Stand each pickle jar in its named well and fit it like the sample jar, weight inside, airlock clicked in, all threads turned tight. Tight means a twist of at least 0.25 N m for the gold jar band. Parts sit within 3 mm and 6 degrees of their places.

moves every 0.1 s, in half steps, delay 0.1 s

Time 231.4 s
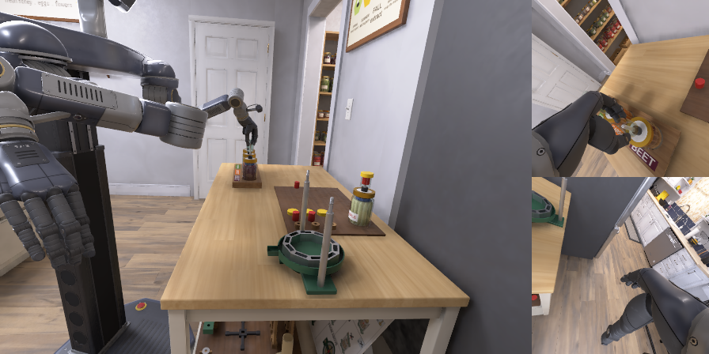C516 R427549330500600500586500449096t515488623i521606624m504606625r487607622l472604602e453514392 L486547559500600500454500411026t515475624i523434625m506434625r490457556l478458551e405526562

L499508498
L500510500
L498510501
L497508500
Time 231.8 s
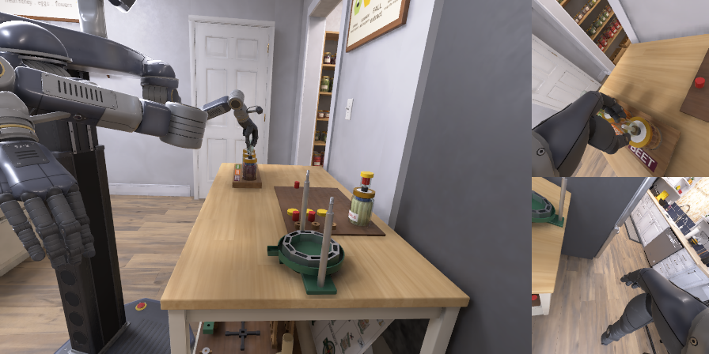C516 R427549330500600500586500449096t515488623i521606624m504606625r487607622l472604602e453514392 L486549559500600500454500411026t515475624i523434625m506434625r490457556l478458551e405527561

L496508498
L498510497e497498500
L499510498
L497508500
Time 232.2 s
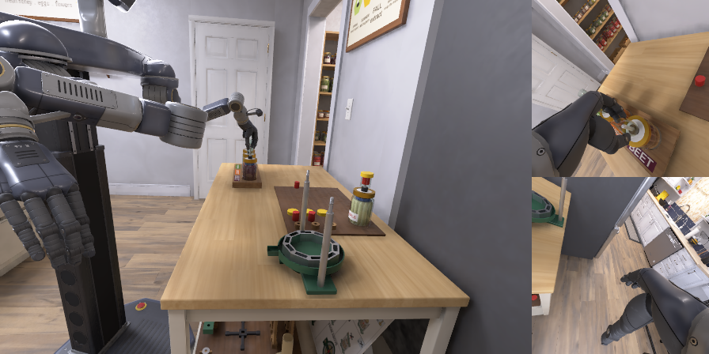C516 R427549330500600500586500449096t515488623i521606624m504606625r487607622l472604602e453513392 L486552559500600500454500411026t515475624i523434625m506434625r490457556l478458551e404528561

L497508500
L498512497t503474491
L498516497t503470489i498515495m499513495
L497520500t503467488i498517495m499515494
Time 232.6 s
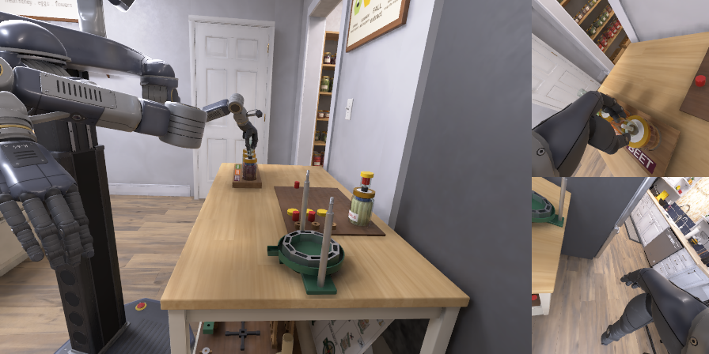C516 R427549330500600500586500449096t515488623i521606624m504606625r487607622l472604602e453513392 L486553559501600500454501411025t515474624i523434625m506434625r490457556l478458551e403529560

L497524500t504466487i498518494m500516494
L497524500i498517495m500516493
hold
hold
L499510498t503477493i499511497m500511496
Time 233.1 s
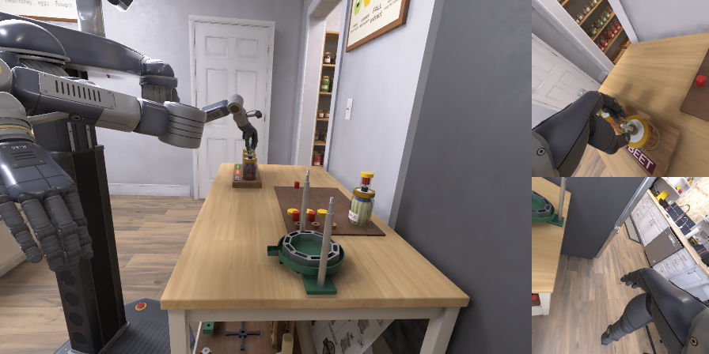C516 R427549330500600500586500449096t515488623i521606624m504606625r487607622l472604602e453513392 L486553559501600501454501411025t514474624i524434625m506434624r490457556l478458551e403529560

L499498498t501495499i500503500m500503500
L499496498t500501500i500499500m500499500
L497492500t500502500i499498500m500498500
L496488498t500502500i499496500m500496500
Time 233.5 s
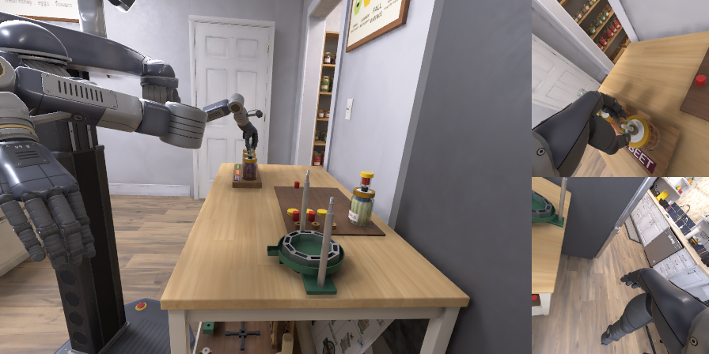C516 R428549330500600500586500449096t515488623i521606624m504606625r487607622l472604602e453513392 L486552559500600500454500411029t514476624i524433625m506433625r490457556l478458551e404529560

L498482497t500504500i500495500m500494500r500500501l500500501
L498470497t500505500i500494500m500493500r500501504l500501504
L503466498r500503505l500501503e517476510
L533480491500506500500t501502500r500502506l501502505e534476509
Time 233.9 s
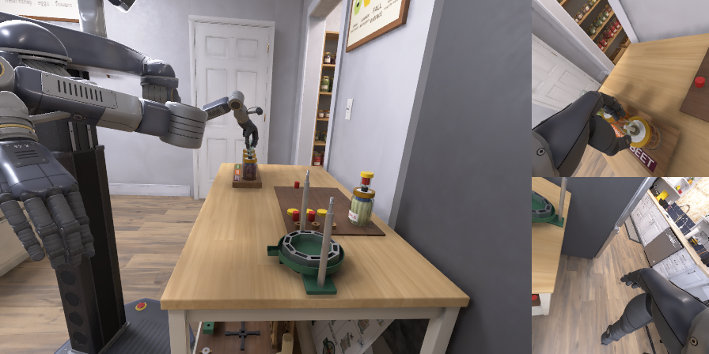C516 R427549330500600500586500449096t515488623i521606624m504606625r487607622l472604602e453513392 L486548559500600500454500411040t514481624i524426625m506426625r490458558l478459553e406526562

L564498485500514500500r500500504l501500503
L580518481500518500500r500500504l500500503
L585532480502518499500r500500502l500500502
L585538480502518499500r500500502e558502487
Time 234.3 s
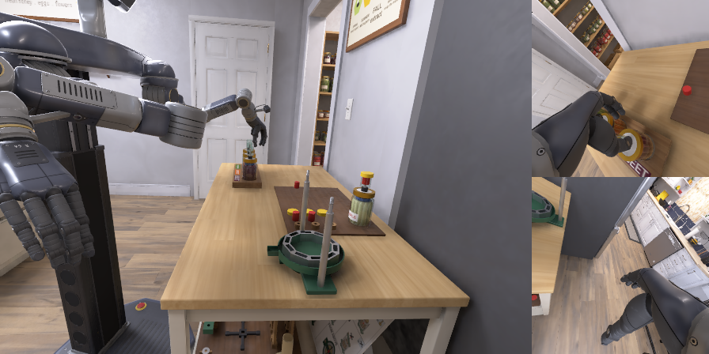C516 R428549330500600500586500449096t515488623i521606624m504606625r487607622l472604602e453514392 L501549556500600500445499417042t515482624i523425625m506425625r490459564l478460557e418524561

L583542481502518499500r500500502l501500501e554502485
L581544482500518497500l501500501e553504481
L580546481499516498500e553506478
L580548481499516498500e555508474
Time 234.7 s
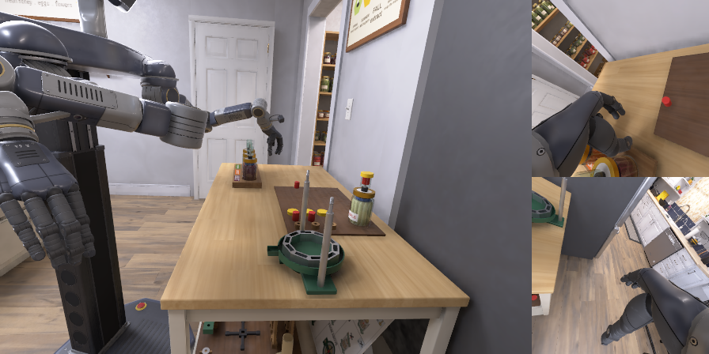C516 R427549330500600500586500449096t515488623i521606624m504606625r487607622l472604602e453513392 L520559552500600500434500425042t515482624i523425625m506425625r490460566l479460559e431525557

L577552480502516499500l500501501e553510471
L573558481502516499500e551510468
L568562485500514497500e547512466
L555564487500512497500e538514467
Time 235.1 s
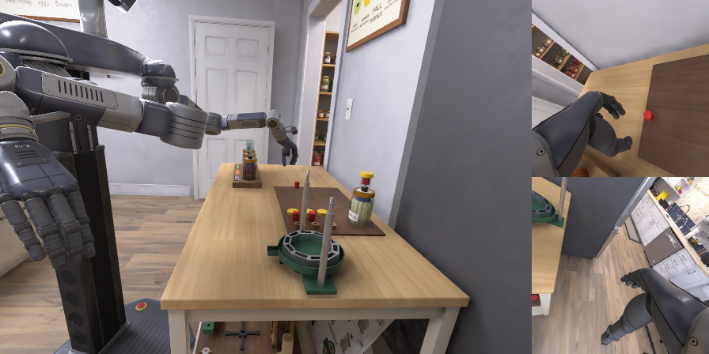C516 R428549330500600500586500449096t515488623i521606624m504606625r487607622l472604602e453513392 L538571548499600500425499434042t515482624i523425625m506425625r490460566l479461560e442526550

L540564490500510497500e530518470
L522550493e517516480
L508534497
L500516500
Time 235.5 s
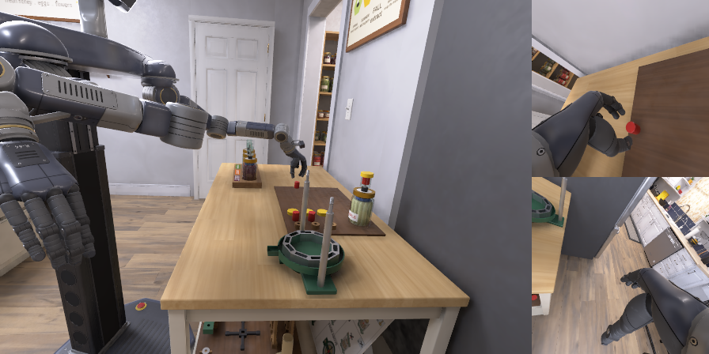C516 R428549330500600500586500449096t515488623i521606624m504606625r487607622l472604602e453514392 L546584546500600500421499438042t515482624i523425625m506425625r490460566l479461560e447529545

L497504500
hold
hold
L497510500t500496500i500504500m500504500
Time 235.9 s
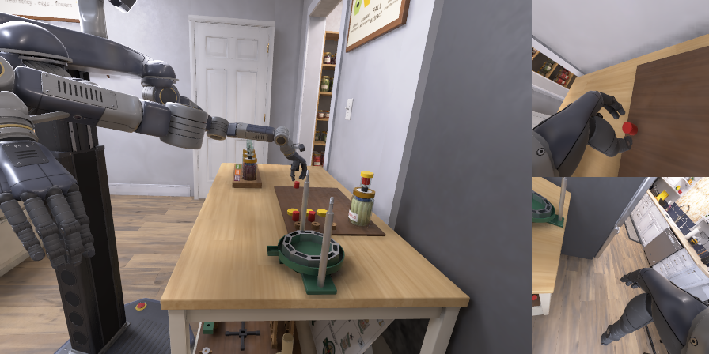C516 R427549330500600500586500449096t515488623i521606624m504606625r487607622l472604602e453514392 L546585546500600500422500438042t515482624i523425625m506425625r490460566l479461560e447530545

L497522502t500495500i500505500
L497522502i500505500m500504500
L497516500t500496500i500505500m500504500
Lt500496500i500505500m500504500
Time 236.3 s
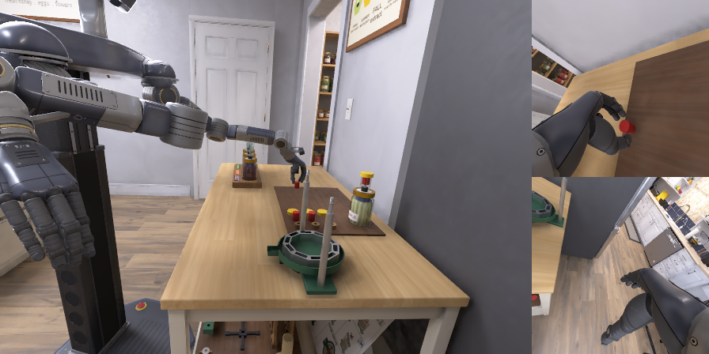C516 R428549330500600500586500449096t515488623i521606624m504606625r487607622l472604602e453514392 L546590547500600500422500438032t515477624i523431625m506429625r490460566l479461560e446532544

Li500505500m500504500
Lt500496500i500505500m500504500
Lt500496500i500505500m500504500
Lt500496500i500505500m500504500
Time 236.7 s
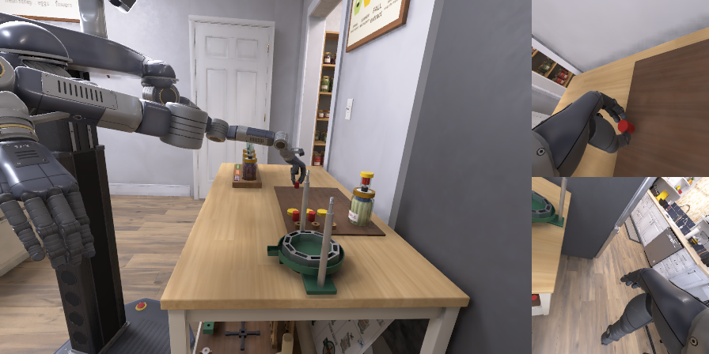C516 R427549330500600500586500449096t515488623i521606624m504606625r487607622l472604602e453514392 L546590546500600500422500438022t515473624i524437626m506435625r490460566l479461560e446532544

L496496501t500501500i500501500m500504500
L490484507500498500500m500504500
L481468519500494500500m500505500
L465452536500486500500t500496500i500502500m501500500
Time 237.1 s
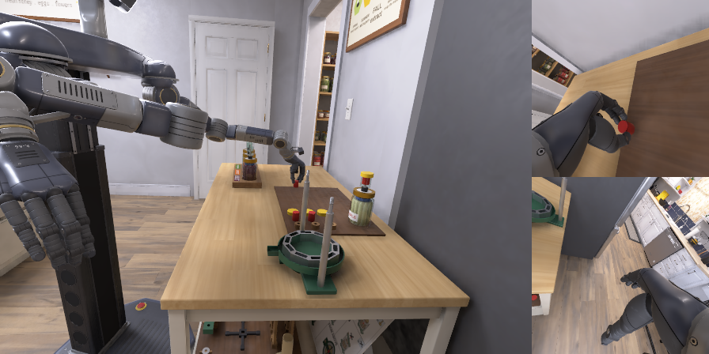C516 R428549330500600500586500449096t515488623i521606624m504606625r487607622l472604602e453514392 L544587549500600500423500436021t515475625i524438626m506439625r490460566l479461560e445531546

L449444552500480500500t500491498i500504499m500501499r500500499l500500499e467482532
L442442563500476500500t501487497i499506498m500502498r500500497l501500497e462482533
L439442565500474500500t501487497i499506498m499505498e461482531
L437442566500474500500t501489497i499506498r500500497l501499497
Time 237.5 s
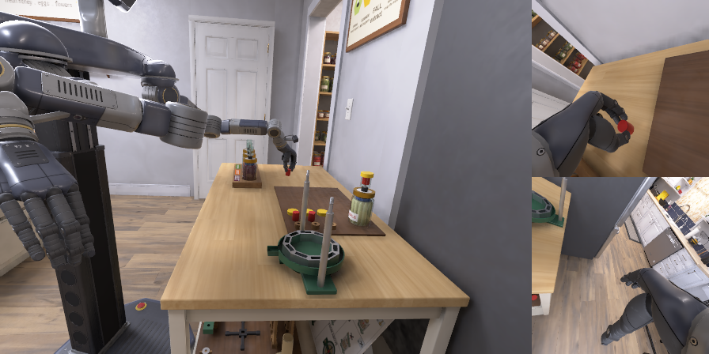C516 R427549330500600500586500449096t515488623i521606624m504606625r487607622l472604602e453513392 L532574562501600500435500424018t515471624i524439625m506438625r490460564l479461557e436528553

L437442566501474502500i499507498m500506498r500500497l501499497
L437442566501474502500
L438442568500474500500r500500497l500500498e467476522
L437442569498474501500e469470523
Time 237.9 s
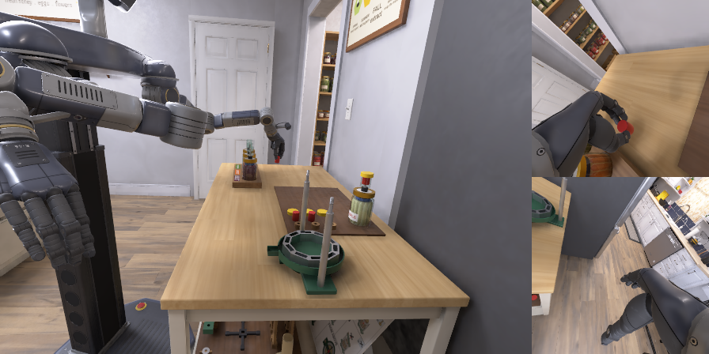C516 R427549330500600500586500449096t515488623i521606624m504606625r487607622l472604602e453513392 L519562577501600500452501412018t515471624i524439625m506439625r490460561l479460554e427524559

L435442568498474501500t501489497r500499497l500500498e471472519
L437442566500474500500e472474516
L437442566501474502500e473472515
L435444568501472502500r500499498l500499499e478470514
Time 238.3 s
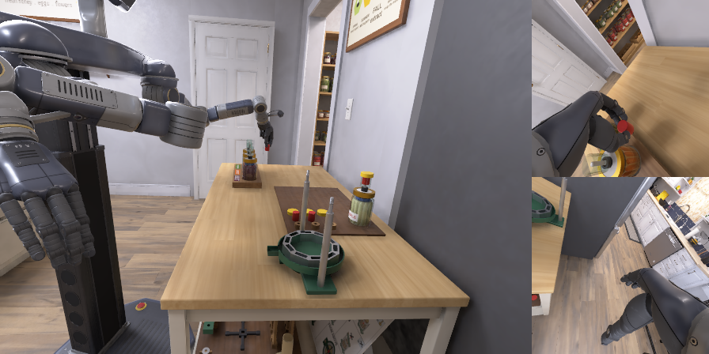C516 R427549330500600500586500449096t515488623i521606624m504606625r487607622l472604602e453513392 L505549593500600500471500404017t515471624i524439625m506439625r490459558l479460552e420518563

L437446569500472500500e477470512
L433450572500474500500
L433454572500474500500r499499499l500499499
L434470569500472500500
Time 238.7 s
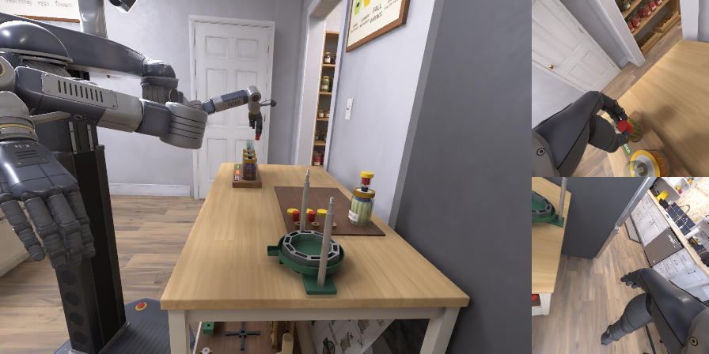C516 R427549330500600500586500449096t515488623i521606624m504606625r487607622l472604602e453514392 L490539609500600499492500400017t515471624i524439625m506439625r490458556l478459551e414512565

L441488561501474502500
L460510540501484502500e487494502
L481522519502492499500e490506500
L492516506
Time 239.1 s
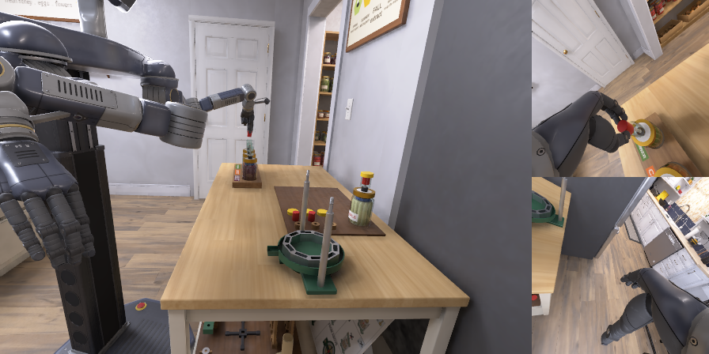C516 R427549330500600500586500449096t515488623i521606624m504606625r487607622l472604602e453514392 L482540619500600500505500400017t515471624i524439625m506439625r490458556l478458551e411511566

hold
L498498497
hold
hold
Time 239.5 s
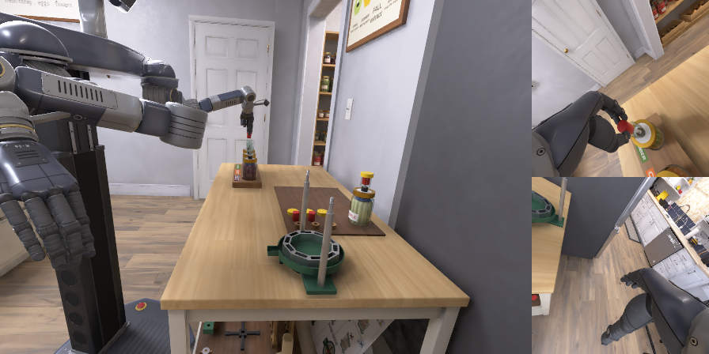C516 R427549330500600500586500449096t515488623i521606624m504606625r487607622l472604602e453514392 L482541619501600500505500400017t515471624i524439625m506439625r490458556l478458551e411512565

L497500500499500496500
L497502500498500491500
L496504501499500488500
L496508501500500490500
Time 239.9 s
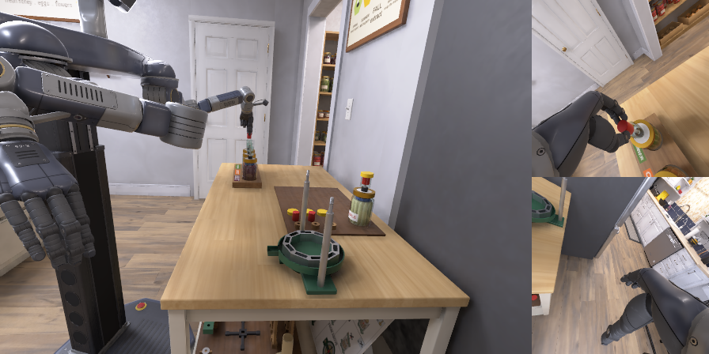C516 R427549330500600500586500449096t515488623i521606624m504606625r487607622l472604602e453514392 L482542619506600499505499400017t515471624i524439625m506439625r490458556l478458551e409514565

L497510500498500494500
L499508498
L499508498
L496510498
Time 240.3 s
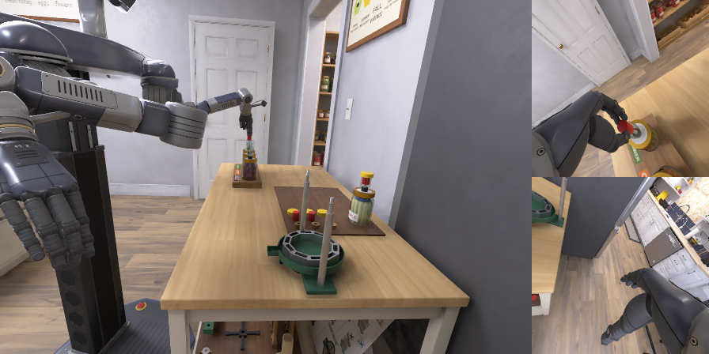C516 R427549330500600500586500449096t515488623i521606624m504606625r487607622l472604602e453514392 L482544619508600498505498400017t515471624i524439625m506439625r490458556l478458551e408516565

L496510498
L497508500
L497508500
L496508498
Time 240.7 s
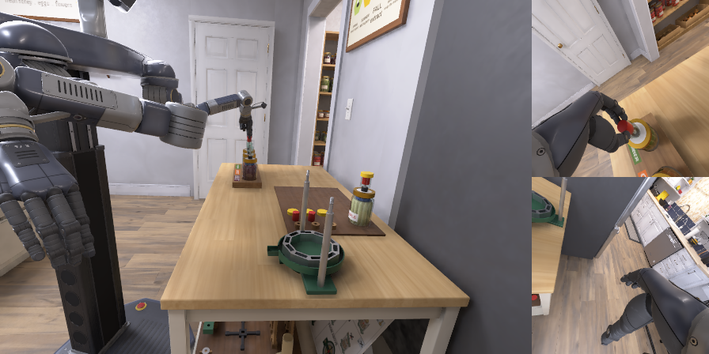C516 R427549330500600500586500449096t515488623i521606624m504606625r487607622l472604602e453514392 L482547619508600498505498400017t515471624i524439625m506439625r490458556l478458551e408517564

L498504497
L499500498
hold
hold
L497500500t502490498i499505498m500504498
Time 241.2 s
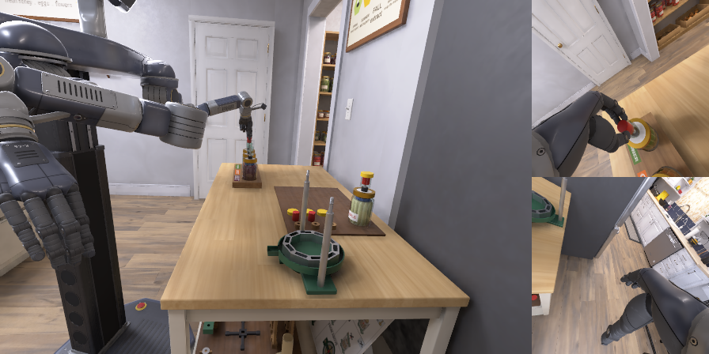C516 R427549330500600500586500449096t515488623i521606624m504606625r487607622l472604602e453514392 L482547619508600499505498400017t515471624i524440625m506439625r490458556l478458551e408518564

L497502500t501496499i499502499m500502499
Lt500501500i500499500m500499500
L498502497t499502500i500498501m500497501
L498498497t499502500i500497500m500496501
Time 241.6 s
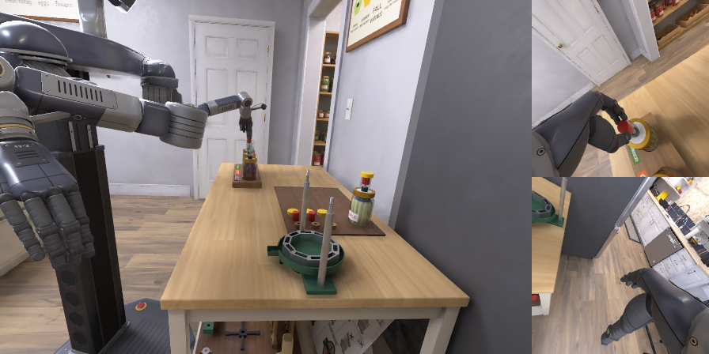C516 R427549330500600500586500449096t515488623i521606624m504606625r487607622l472604602e453514392 L482548619508600499505498400021t516474624i524438625m506439624r490458556l478458551e408518564

L498492497t499503500i500496500m500495501
L499476496500502500500t500510500i500488500m500486501r500500503l500501503
L504462485500506500500t500507500r500501504e501480504
L516470454500516500500i500492500m500492500r501503504l501502506e495486504
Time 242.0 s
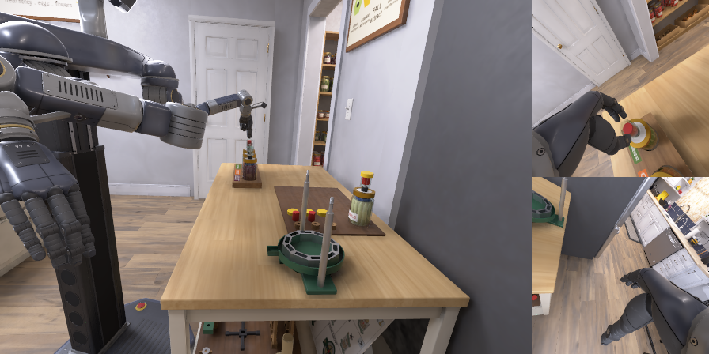C516 R428549330500600500586500449096t515488623i521606624m504606625r487607622l472604602e453513392 L482543618508600498503498400039t515481624i524428626m506427625r490458559l478459553e408516565

L527486423501526502500r500501505
L534502405501532502500l500500503
L538512400500534500500r500500504l500500502
L536516401500534500500r500500502l500500502e504518495
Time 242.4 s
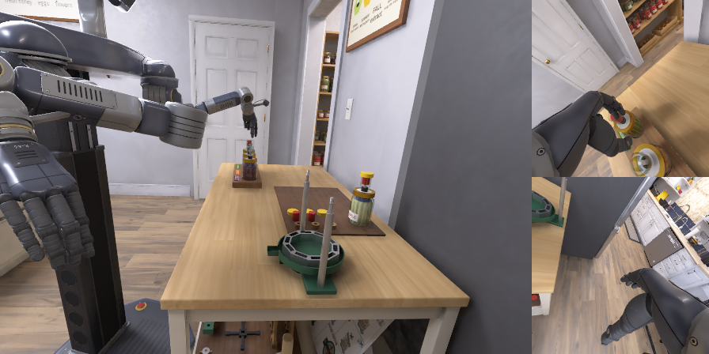C516 R427549330500600500586500449096t515488623i521606624m504606625r487607622l472604602e453514392 L490543599507600498481499402042t515482624i524425626m506424625r490459564l478460558e407519564

L536518401500534503500r500500502
L536520401500534503500
L536522401500534500500r500500501
L536522401500534500500e520514493
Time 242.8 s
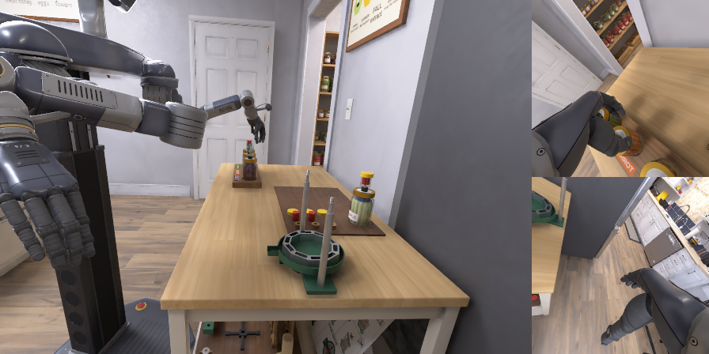C516 R427549330500600500586500449096t515488623i521606624m504606625r487607622l472604602e453514392 L499548577505600497456499410042t515482624i524425626m506424625r490459565l478461559e410524562

L536522401500534500500
L536522401500534500500
L536522401500534500500
L536522401501534502500e538504491
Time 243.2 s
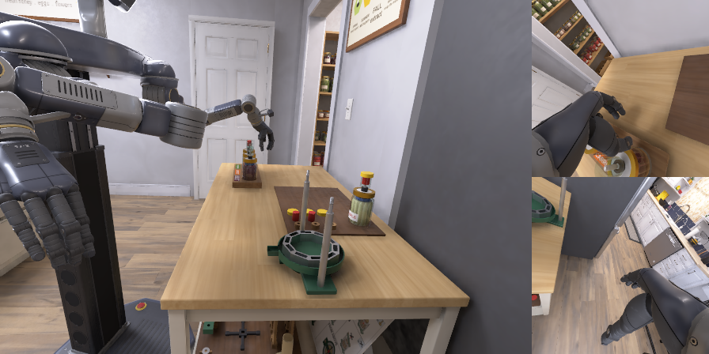C516 R427549330500600500586500449096t515488623i521606624m504606625r487607622l472604602e453513392 L507554555503600496434499425042t515482624i524425626m506424625r490460566l478461559e416527560

L536522401501534502500
L536522401500534500500
L535524402500534500500
L535522402502534499500e547504483
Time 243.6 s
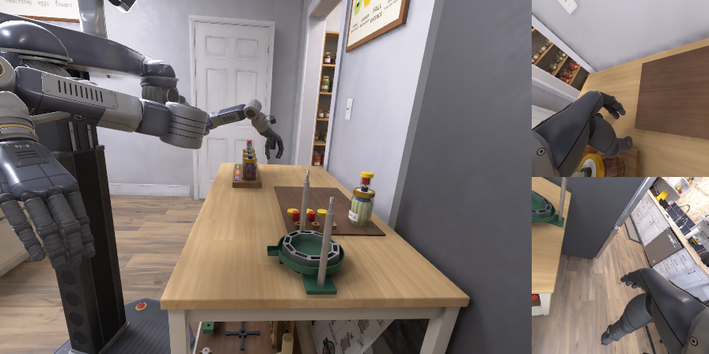C516 R427549330500600500586500449096t515488623i521606624m504606625r487607622l472604602e453513392 L516559533501600497416499445042t515482624i524425626m506424625r490460566l478461559e426529557

L536522401500534500500e550500480
L536522401500534500500e554502475
L535522399502534499500e555506470
L536522401502534499500e557504466
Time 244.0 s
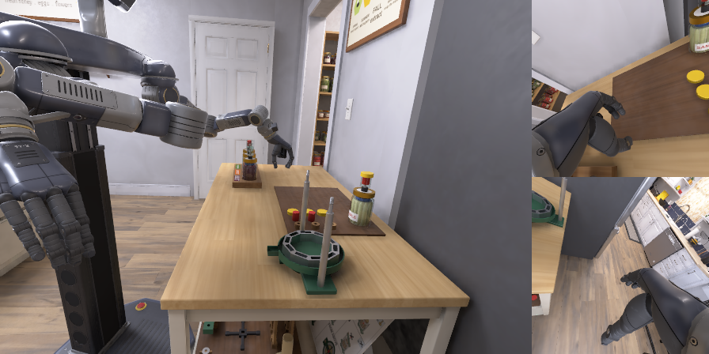C516 R427549330500600500586500449096t515488623i521606624m504606625r487607622l472604602e453514392 L524565511500600498405499469042t515482624i524425626m506424625r490460566l478461559e437529552

L536522401500534500500e557496466
L535522402500534500500
L535522402500534497500
L535524402500532497500
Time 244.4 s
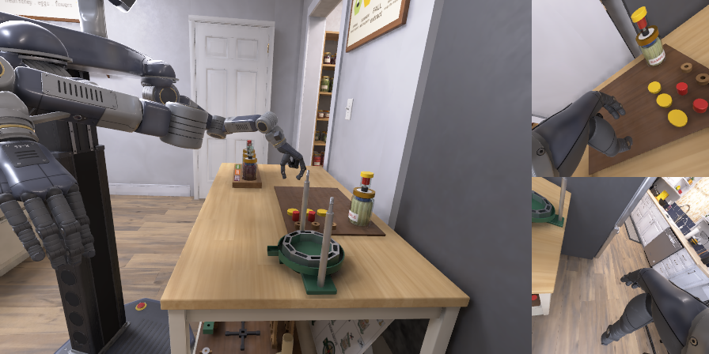C516 R427549330500600500586500449096t515488623i521606624m504606625r487607622l472604602e453513392 L533570489499600499400499495042t515482624i524425626m506424625r490460566l478460559e450529543

L536524404502532499500e554496448
L536526404502534499500e551492445
L535530407500532497500e548496440
L532536412500530497500
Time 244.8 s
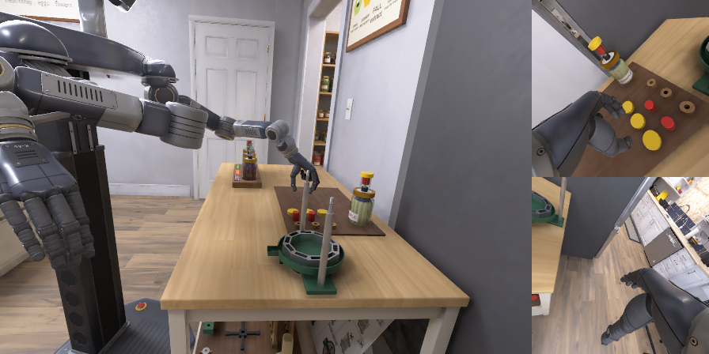C516 R427549330500600500586500449096t515488623i521606624m504606625r487607622l472604602e453513392 L541577467499600500402499521042t515482624i524425626m506424625r490460566l478460559e461528530

L529538424499526498500
L518534450499518498500
L508528474500510497500
L501516492
